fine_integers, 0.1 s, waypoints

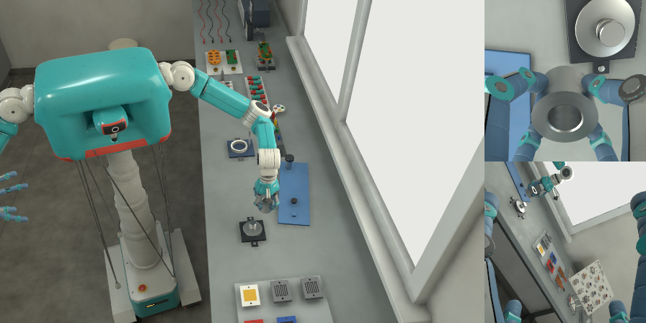R 377 -285 352, 11 99 -7, 94 -8 33, 126, tips 0 -73 123, 72 0 123, 0 72 123, -72 0 123. L 434 462 108, 0 0 -100, 44 -90 0, 44, tips 0 27 123, 28 0 123, 0 -30 123, -30 0 123. Base. Camera 1338 43 1240, -69 25 -68, 34 94 0
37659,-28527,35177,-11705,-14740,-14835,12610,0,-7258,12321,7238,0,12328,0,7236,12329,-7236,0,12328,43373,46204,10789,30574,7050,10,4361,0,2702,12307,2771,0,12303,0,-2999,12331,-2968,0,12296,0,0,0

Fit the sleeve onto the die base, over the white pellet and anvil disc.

37678,-28534,35215,-11690,-14751,-14847,12610,0,-7253,12323,7235,0,12329,0,7235,12329,-7235,0,12329,45329,42240,10853,30536,7041,47,2863,0,869,11510,375,0,11229,0,-217,11143,-358,0,11207,30,-3,3
